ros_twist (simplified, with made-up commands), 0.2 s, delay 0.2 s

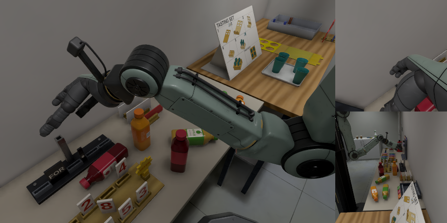R 508 363 279, 24 81 -54, 86 -43 -26, 107, tips 20 -8 149, 30 117 150, 8 121 150, -13 49 80. Base. Camera 86 388 606, 56 -48 -68, -64 -77 2

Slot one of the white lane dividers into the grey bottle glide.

twist: {linear: {x: 0.081, y: -0.180, z: -0.107}, angular: {x: -0.47, y: -0.11, z: 0.36}}
gripper: {position: 0.075}
thumb: {thumb_x: 0.000, thumb_y: 0.038, thumb_z: 0.001}
index: {index_x: 0.002, index_y: -0.035, index_z: -0.001}
middle: {middle_x: 0.000, middle_y: -0.035, middle_z: 0.000}
ring: {ring_x: 0.000, ring_y: 0.000, ring_z: 0.000}
cmd_vel: {linear: {x: 0.000, y: 0.000}, angular: {z: 0.00}}
